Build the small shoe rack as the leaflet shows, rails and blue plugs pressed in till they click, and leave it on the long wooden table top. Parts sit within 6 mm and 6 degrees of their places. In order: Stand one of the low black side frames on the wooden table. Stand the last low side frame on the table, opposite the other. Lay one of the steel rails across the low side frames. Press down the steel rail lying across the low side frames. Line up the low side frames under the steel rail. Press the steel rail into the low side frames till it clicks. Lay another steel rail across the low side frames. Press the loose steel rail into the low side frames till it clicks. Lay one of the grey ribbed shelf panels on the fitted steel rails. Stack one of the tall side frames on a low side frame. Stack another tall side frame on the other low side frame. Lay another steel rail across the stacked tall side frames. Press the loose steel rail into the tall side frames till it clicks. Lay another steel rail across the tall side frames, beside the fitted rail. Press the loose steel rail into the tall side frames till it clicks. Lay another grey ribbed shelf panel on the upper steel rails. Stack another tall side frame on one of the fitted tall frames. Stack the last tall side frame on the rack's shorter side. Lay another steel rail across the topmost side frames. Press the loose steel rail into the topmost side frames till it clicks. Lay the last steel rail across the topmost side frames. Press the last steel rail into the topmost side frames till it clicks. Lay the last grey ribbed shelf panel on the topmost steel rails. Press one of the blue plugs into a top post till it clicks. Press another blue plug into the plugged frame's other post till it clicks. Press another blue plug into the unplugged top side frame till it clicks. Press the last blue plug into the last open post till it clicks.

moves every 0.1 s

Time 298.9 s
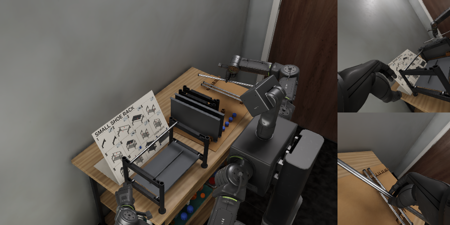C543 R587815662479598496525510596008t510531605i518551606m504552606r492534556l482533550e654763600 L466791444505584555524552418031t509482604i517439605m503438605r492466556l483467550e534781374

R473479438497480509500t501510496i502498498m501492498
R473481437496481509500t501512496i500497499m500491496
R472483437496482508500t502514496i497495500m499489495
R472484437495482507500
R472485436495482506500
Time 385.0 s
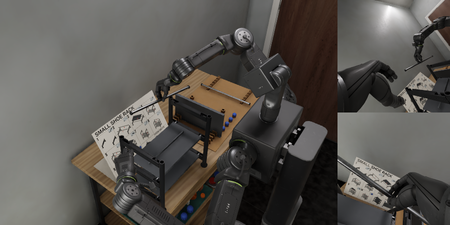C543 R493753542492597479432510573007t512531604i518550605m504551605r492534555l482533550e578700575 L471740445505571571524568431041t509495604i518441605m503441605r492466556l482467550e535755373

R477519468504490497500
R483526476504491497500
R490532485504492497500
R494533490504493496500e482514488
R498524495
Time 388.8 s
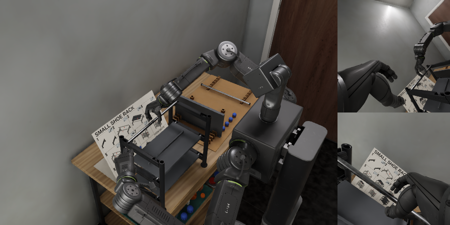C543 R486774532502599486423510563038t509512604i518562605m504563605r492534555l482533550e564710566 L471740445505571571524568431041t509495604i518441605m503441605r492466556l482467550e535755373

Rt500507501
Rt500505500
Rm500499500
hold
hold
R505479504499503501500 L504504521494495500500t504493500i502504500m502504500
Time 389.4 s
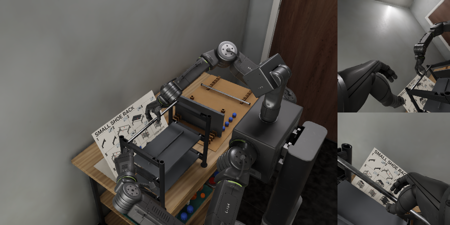C543 R486774532502599486423510563030t509518604i518561606m504561605r492534556l482533550e564710566 L471740445504571571524568431041t509495604i518441605m503441605r492466556l482467550e535755373

R508459508497505503500e515481505 L507510542488490500500
R513449515496507504500 L510514560483486500500t503493500i502505500m502504500
R518454522496507504500 L511515565482485500500t501494500i501505500m500504500
R523465529497508503500 L510515566482485499500t500494500i500505500m500504500
R526474535497508503500e533482520 L509516566483485499500i500505500m500504500
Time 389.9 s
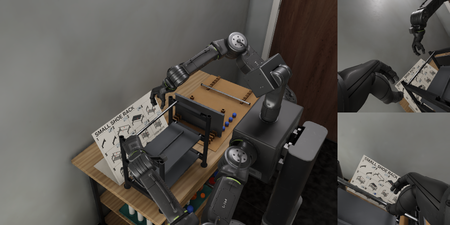C543 R492756539495598481430510570030t509518604i518561606m504561605r492534555l482533550e573702572 L474747468494586551540549422024t512484604i520449605m505448605r492466556l482467550e530747374

R531485543498509502500e539482521 L509516566484485498500t500495500i500506500m500504500
R536494549498510501500e543486524 L509516565484485497500t500495500i500505500m500504500
R541503554499512500500e543495528 L509515565484485496500i500506499m500505500
R542510555499514499500e541501529 L508515566484484496500t500495500i500506499m500505500
R542517556500515498500e537506527 L508515567484484496500t500496500i500504500m500505500e434485575
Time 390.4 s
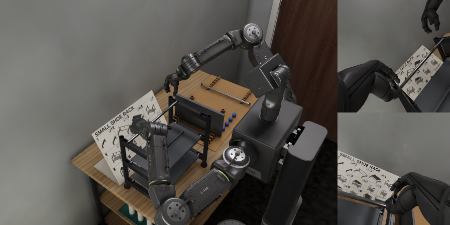C543 R506756560490598480442510581030t509518604i518561606m504561605r492534555l482533550e591697583 L476755495491596526559526423010t512478604i520457605m505454605r492466556l482467550e506740390

R541520555501515497500e535508524 L508516567485484495500t500495500m500505500e442482583
R540524553501515497500e533511522 L508516566485484494500t500495500e453474588
R540525552501515497500e532513521 L508516563485485493500t500495500e466466588
R540527552501515497500e531515520 L507513555487487494500t500495500e480462579
R540529552501515497500e530517519 L506511545489489495500t500495500e491465564
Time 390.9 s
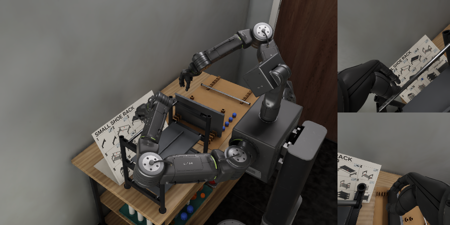C543 R523766583489598483462512592030t509518604i518561606m504561605r492534555l482533550e606702592 L479762520498600504575504434000t512471604i520458605m505459605r492466556l482467550e487729425

R540530551501515498500e530523519 L504506528493493497500t500496500e497476541
R539531549501515499500e531526519 Lt500496500
R538531549501514499500 Lt500496500
R537532548501514499500 Lt500496500
R537532549501514500500 Lt500497500i500501500
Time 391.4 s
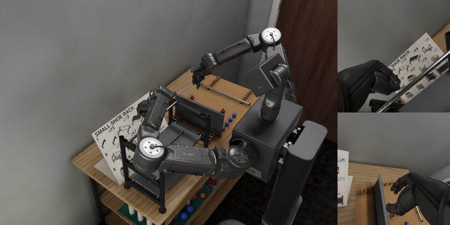C543 R539780605488598486482512598030t509518604i518561606m504561605r492534555l482533550e620712600 L480763525500600500578500438000t513466605i520458606m505458605r492466556l482467550e487723435

R537533549501514500500 Lt501489496i498506498m499506497r500500499l500500499
R538533550501514500500 Lt503474487i496514494m498513493r500500497l501500498
R537532549501514499500e525532507 Lt504471483i495515492m498514490
R537532549501515498500e521532506 Lt503479490i497511495m499509494l501499498
R537532549502515497500e517533505 Lt501489495i500506497m499504497r500500498l501500498
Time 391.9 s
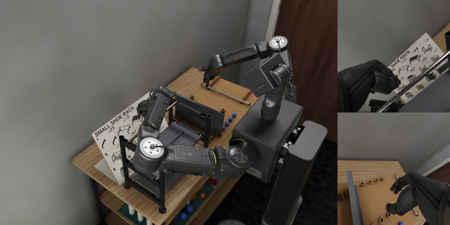C543 R554794626486598489502511599030t509518604i518561606m504561605r492534555l482533550e633725604 L480763525500600500578500438000t513461603i521460605m505460604r492466553l483467548e487723435

R537532549502516497500 Lt500500499i500501500m499500500r500500498l500500498
R537533549502516497500e511525502 Lt500502500i499498501m499498501r500500498l500500498
R536533548502516497500 Li499500500m500499501r500500498
R536533549502516497500 Lt500499499r500499499l500499499
R535533548502515498500e499519502
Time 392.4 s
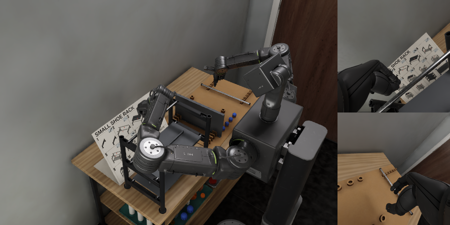C543 R570808647488599493526509596030t509518604i518561606m504561605r492534555l482533550e638735605 L480763525500600500578500438000t513465603i520459605m504459605r492466550l482466545e487723435

R535533548502515498500e495522503
R535535548502515498500e491522503
R535536547501515498500 Ll500500501
R534536545501514499500
R531536542501513499500 Lm500501500
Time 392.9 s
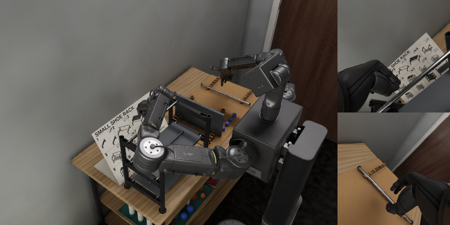C543 R585824668490599496546508589030t509518604i518561606m504561605r492534555l482533550e634744606 L480763525500600500578500438000t512465603i520459605m504459605r492465550l482466546e487723435

R526534535502512500500
R519530527502510500500 Lm500501499
R510520515
hold
R499502500501501500500
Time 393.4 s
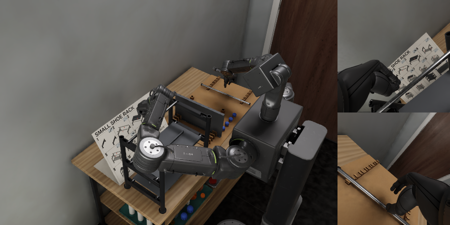C543 R592834677490599498555507583030t509518604i518561606m504561605r492534555l482533550e626751606 L480763526500600499578500438000t512465603i520460605m504459605r492465550l482466546e487723435

R499499499
hold
hold
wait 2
R499498497 L500500498
R498498496 L499500498
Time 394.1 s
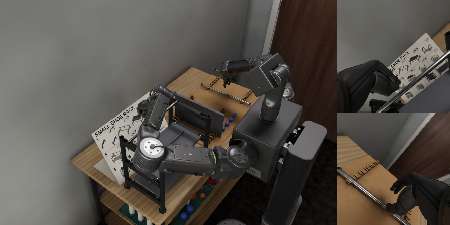C543 R591834677490599498555507583030t509518604i518561606m504561605r492534555l482533550e625752606 L480763525500600499578500438000t513465603i520459605m504459605r492465550l482466546e487723435

R499498497
hold
hold
L500505497501499500500
L500511496e501498499
L500516496e501498499
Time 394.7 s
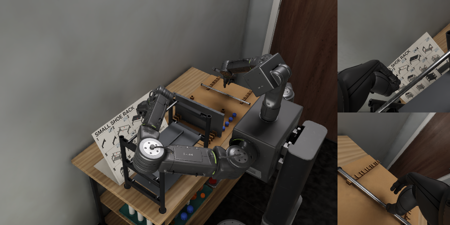C543 R591834677490599498555507583030t509518604i518561606m504561605r492534555l482533550e625751606 L479765525500600500579500438000t513465603i520459605m504459605r492465550l482466546e487723434

L500516496500499500500e500499499
L500514497e500499500
L500512498e500498501
L500512498e501496502
L501512498e501496503
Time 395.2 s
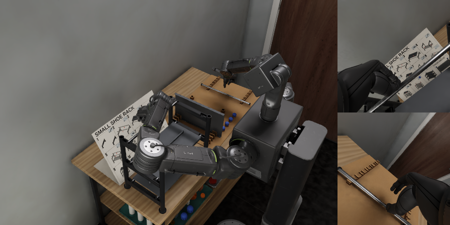C543 R591834677490599499555507583030t509518604i518561606m504561605r492534555l482533550e625751606 L479771525500600500579500439000t513465603i520459605m504459605r492465550l482466546e487722434

L501511498
L501512498t501494499i499504499m500504500r500500501
L500513498l500500501
L500515498r500500502
Lt501493498
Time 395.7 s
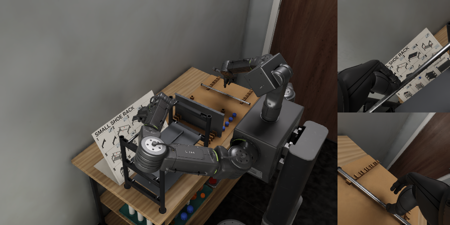C543 R592834676490599499555507583030t509518604i518561606m504561605r492534555l482533550e625752606 L479771525499600501579501439000t513465603i520460605m504460604r492465551l482466547e487721434

hold
hold
L500506498t501495499i499502499m500502500l501501501
L499499497t500502500i500496501m501495501r500500501l501501502
L496497491501500498500t500510501i501488501m501487501r500501502
L492497484503500497500t500513501i500486500m501484501r500501503
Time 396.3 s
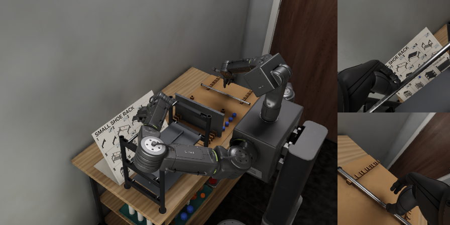C543 R591834677490600498555507583030t509518604i518561606m504561605r492534555l482533550e625752606 L479771524500600500579500439000t513466604i521456606m505456605r492466553l483467549e487721434

L490497479504501497500t500512501i500486501l500500501
L489497477504501497500t500506500i499493500l500500501
L488498477504501497500
L487500479504500496500
L491504485
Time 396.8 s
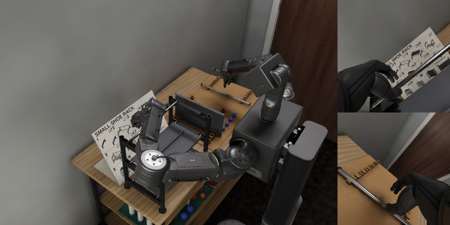C543 R591834677490599499555507583030t509518604i518561606m504561605r492534555l482533550e625751606 L474770516505600506578500438021t513477604i520444606m506444605r492466556l482467550e489725422

L495508492
L499509497
L501508499
L501505499
hold
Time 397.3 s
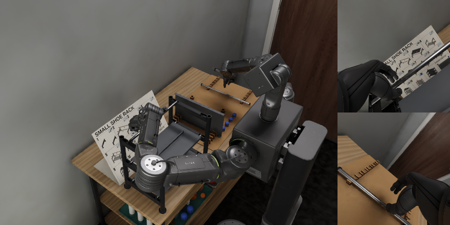C543 R591834677490599499555507583030t509518604i518561606m504561605r492534555l482533550e625751606 L473773514507600507578499438021t513477604i520444606m506444605r492466556l482467550e489727420

hold
hold
Lt500494500i498506500m498506500
Lt501490500
hold
hold
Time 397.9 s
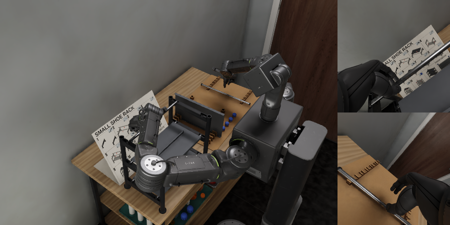C543 R591834677490599499555507583030t509518604i518561606m504561605r492534555l482533550e625751606 L472774514507600507578499438010t513471605i518449606m504449606r492466556l482467550e489727420

Lt500494500i499503499m499503500
Lt500491499i499504498m499504499
Lt500488497i499505497m499505498
Lt500486496i499506497m500506497
Lt500484494i500507497m501507496
Lt501483493i500508498m502507496
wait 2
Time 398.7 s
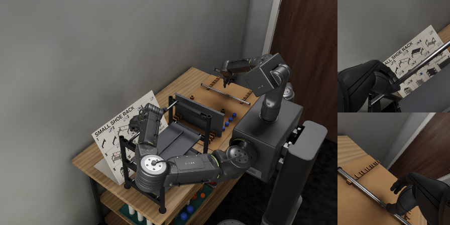C543 R591834677490599499555507583030t509518604i518561606m504561605r492534555l482533550e625751606 L473774514507600507578499438007t513468605i517449605m504449605r492466556l482467550e489727420

L500499498
L500498498
L501497499
L501497499
L501497499
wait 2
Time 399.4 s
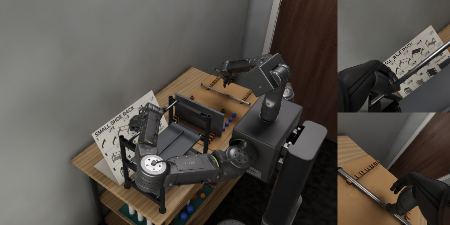C543 R591834677490600499555507583030t509518604i518561606m504561605r492534555l482533550e625751606 L473773514507600507578499438007t513468605i517449605m504449605r492466556l482467550e489727420

hold
L500501499
L500503499
L500504499
L501504499e500498501
L501504498
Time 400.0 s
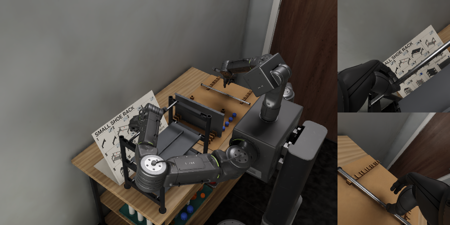C543 R591834677490599499555507583030t509518604i518561606m504561605r492534555l482533550e625751606 L473774514506600507578499438007t513468605i517449605m504449605r492466556l482467550e489727420

hold
Lt498498499i500502500m499502500
Lt498497499i501503500
Lt498496499i501504500m499504501
Lt498493498i500506499m500506500
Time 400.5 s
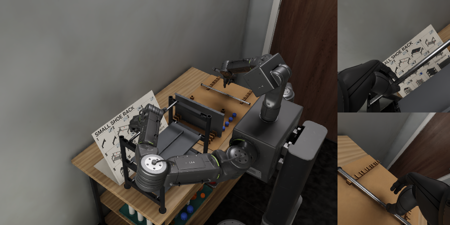C543 R591834677490599498555507583030t509518604i518561606m504561605r492534555l482533550e625752606 L473775514506600507578499438008t511469605i518449606m503449606r492466556l482467550e489727420

Lt499491497i499507498m500506499
Lt500489497i499507497m501505497
hold
L501499498
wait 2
Lt497514500i500491500m500489500
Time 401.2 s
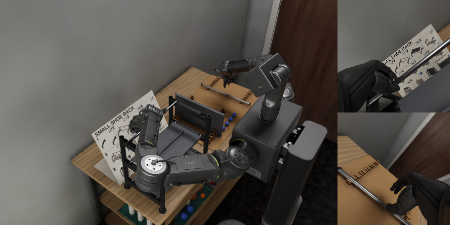C543 R591834677490599499555507583030t509518604i518561606m504561605r492534555l482533550e625752606 L473775514507600507578499438005t510468605i518450605m503451606r492466556l482467550e489727420

Lt498519498i499491499m500491498
Lt499518498m501491498
Lt499514498i499490499m500492500
Lt499502500i500495500m500496501
Lt499497501i501498501
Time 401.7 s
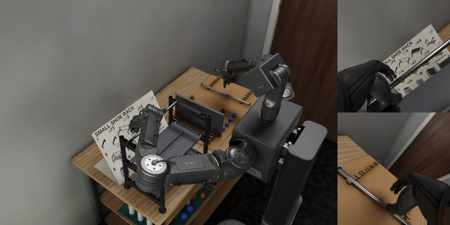C543 R591834677490599499555507583030t509518604i518561606m504561605r492534555l482533550e625752606 L473775514507600507578499438037t508487603i517437604m504438605r492466556l482467550e489727420

Lt500495501
hold
Lt500498500i500501500
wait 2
R500516498t504504501i502495500m501495500 L500484494504505503500
R500530498 L500470488507509505500
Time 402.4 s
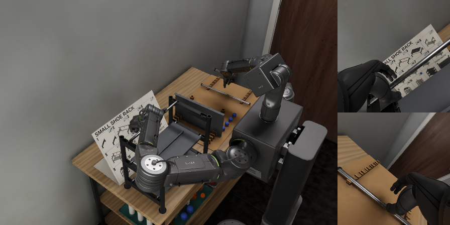C543 R591835677490599499556507583029t510519604i518560606m504560605r492534555l482533550e625752606 L473774514506600507578500437031t508482604i518439605m504438605r492466556l482467550e490727419

R500530498i502495500m501495500 L498460477511513507500
Rt501501500i500498500m501499500 L496459467512514508500
Rt501510497i499494498m500495498r500500499l501500499 L495463458514515508500
Rt500502500i500498500m500498500r500499500l501500500 L494466451514515507500
Rt500507498i500496499m500497499r500500499l500500499 L493472447515515507500
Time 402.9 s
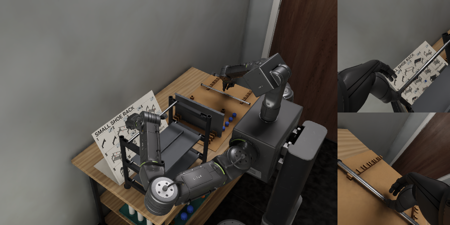C543 R591842676490599498555507583013t513527603i519552605m505553604r492534555l482533550e621757605 L471758501498597524563520425031t508482604i518439605m504438605r492466556l482467550e499733399

Rt501513496i500494498m500494498r500500498l500500498 L491476444515515506500
Rt500498500i500501500m500501500r500501500l500500501 L491479443516516505500
Rt500495502m500502501r500500501l500500501 L490481442516516504500
R501499499t499491503 L491483442516516504500
L490485441516516503500e528522482
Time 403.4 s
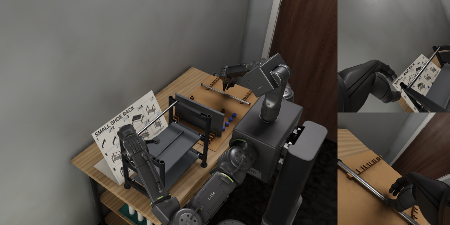C543 R591842676490599499555507583014t513526604i520553605m505554605r492534555l482533550e621757605 L467748478499589546542542420031t508482604i518439605m504438605r492466556l482467550e516745382

L490488441516516502500e521521488
L490491443516516501500e516519492
L492497451514514501500e510515496
L494502460512511500500
L496507473508508500500
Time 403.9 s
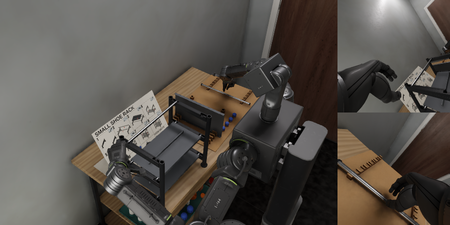C543 R591842676490600499555507583016t513525605i520554605m505554605r492534555l482533550e621757605 L463745457508577564524560424031t508482604i518439605m504438605r492466556l482467550e523753378

L498510484506506499500
L499508493
hold
L501501499
hold
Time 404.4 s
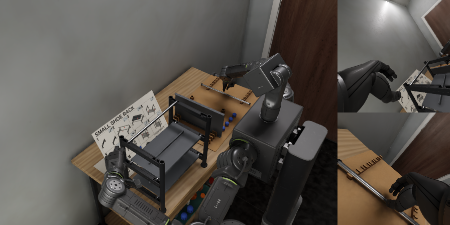C543 R591842676490600499555507583016t513525605i520554605m505554605r492534555l482533550e621757605 L462748453512573567521564426031t508482604i518439605m504438605r492466556l482467550e524754378

hold
hold
hold
hold
R502500500 L501500501
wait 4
R501506500
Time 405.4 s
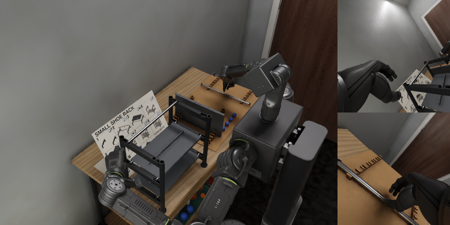C543 R591842676490600499555507583016t513525605i520554605m505554605r492534555l482533550e621757605 L462748453512573567521564426031t508482604i518439605m504438605r492466556l482467550e523754378

R502512501500499500500
R502515501
R501514500
R501512499
R500511499
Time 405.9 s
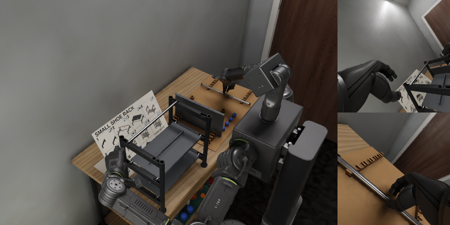C543 R592848677490600498555507583016t513525605i520554605m505554605r492534555l482533550e618762604 L462748453512573567521564426031t508482604i518439605m504438605r492466556l482467550e523754378

R501510499
R501508499
R501505499
hold
hold
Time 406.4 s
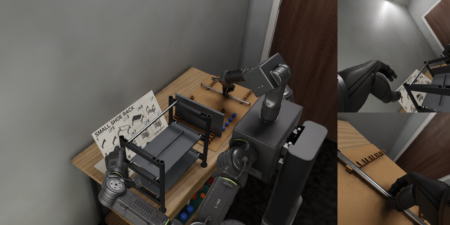C543 R592851677490600498555507583016t513525605i520554605m505554605r492534555l482533550e616764603 L462748453512573567521564426031t508482604i518439605m504438605r492466556l482467550e524754378

hold
Rt500506500i498496500m498496500
Rt501508500
hold
Rt501508499
Rt501512498
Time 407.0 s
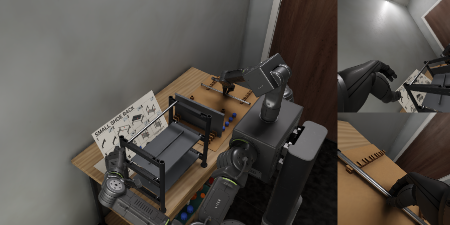C543 R591851677490600498555507583009t513529605i518551605m503551605r492534555l482533550e616764603 L462748453512573567521564426031t508482604i518439605m504438605r492466556l482467550e524754378

R501500500t501515496i500498500
Rt501517494i499497500m501498500
Rt501518493i499495500m501497500 L502499500
Rt501518492i499493499m501495499
Rt501516492i500490497m500492497
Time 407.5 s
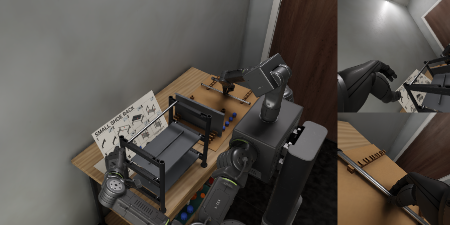C543 R591851677490600499555507583007t513533605i517553607m504552607r492534555l482533550e616764603 L462748453512573567521564426031t508482604i518439605m504438605r492466556l482467550e524754378

hold
hold
Rt498501500m500498499
Rt498503500m500497498
R501497499t498504500m500497497
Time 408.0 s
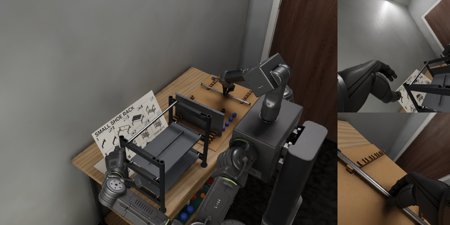C543 R592851677490600499555507583008t512529605i518550606m503550605r492534555l482533550e616765603 L462748453512573567521564426031t508482604i518439605m504438605r492466556l482467550e524754378

R501493499t498509499m499496497
R501487499t499513497e504487504
R501482499t500516495m500497499
R500476499
R501469499
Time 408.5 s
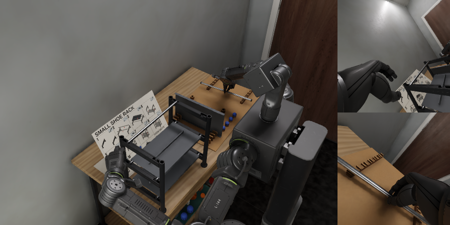C543 R592845677490600499555506583007t510531606i518550606m503551605r492534555l482533550e619759605 L462748453512573567521564426031t508482604i518439605m504438605r492466556l482467550e524754378

R501471499t499504498m501499501
R502481499t500506496m501497500
R501492499t501508494m501495500
Rt502511493m501494499
Rt504516493m500493498
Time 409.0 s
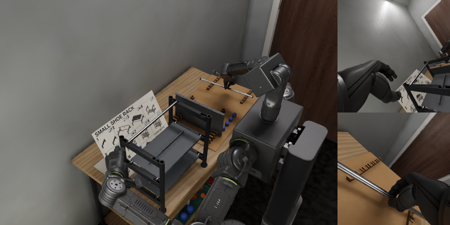C543 R592839677490600498555507583007t509530603i518548605m504551607r492534555l482533550e623754606 L462748453512573567521564426031t508482604i518439605m504438605r492466556l482467550e524754378

Rt505518494m500493497
R501495499500499500500
R500476499499494500500
R500454498498489500500
R499437494497485500500
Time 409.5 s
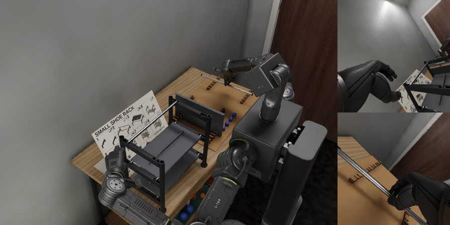C543 R591830677491600497548507587007t512532603i518551606m504551607r492534555l482533550e627751606 L462748453512573567521564426031t508482604i518439605m504438605r492466556l482467550e524754378

R497431489496483500500e537468497 Le499498500
R493432483496482499500
R490434477496482499500
R486438470496482498500
R484441464496482498500
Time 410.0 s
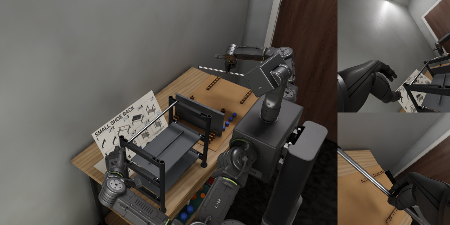C543 R587802668494599490525511596007t512532603i518551606m504551607r492534555l482533550e642740604 L462748453512573567521564426031t508482604i518439605m504438605r492466556l482467550e524753378

R482447458496482498500
R480451454496482498500
R478456449496482498500e509490496
R475460446496481498500e503482497
R474465444496481498500e501472496
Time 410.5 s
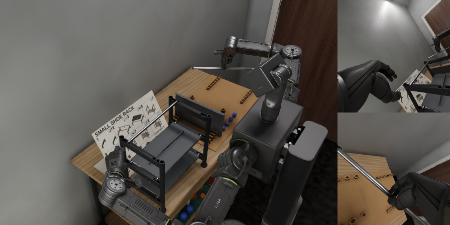C543 R578783648500599485499515599007t512532603i518551606m504551607r492534555l482533550e649736601 L462748453512573567521564426031t508482604i518439605m504438605r492466556l482467550e524753378

R474468442496482498500e496466496
R475471440496482497500e492465496
R475474439496483497500e489466496
R474478438496482497500e484468496
R473481438496482497500e480470497
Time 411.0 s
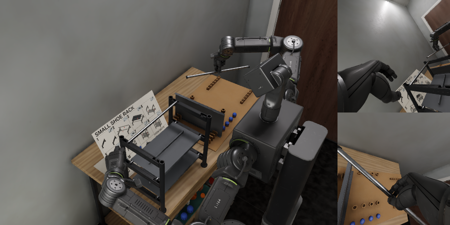C543 R567772623508598482475519595007t512532603i518551606m504551607r492534555l482533550e646722600 L462748453512573567521564426031t508482604i518439605m504438605r492466556l482467550e524753378

R472483437497482497500e476471497
R472484436497482497500e472471496
R472487435497482497500
R472488435497482496500
R472489435497482496500e461470491
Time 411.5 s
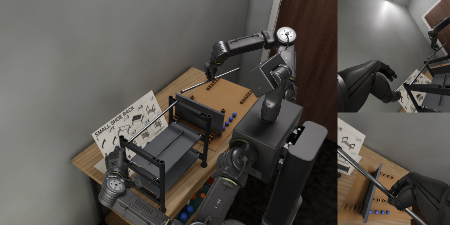C543 R554766596518597483452524585007t512532603i518551606m504551607r492534555l482533550e635710598 L462748453512573567521564426031t508482604i518439605m504438605r492466556l482467550e524753378

R472489435497482497500e458463483
R472490435498484497500e456463479
R472490435498486498500e454467477
R472491435498491499500e452472476
R472492435e451474472
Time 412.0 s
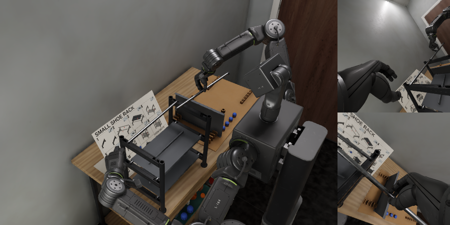C543 R542762569525596486437527573007t512532603i518551606m504551607r492534555l482533550e616696590 L462748453512573567521564426031t508482604i518439605m504438605r492466556l482467550e524753378

R472493435499498500500e451470461
R473493435e452472456
R473494435e453477455
R473494434e454485457
R473497435e454492457
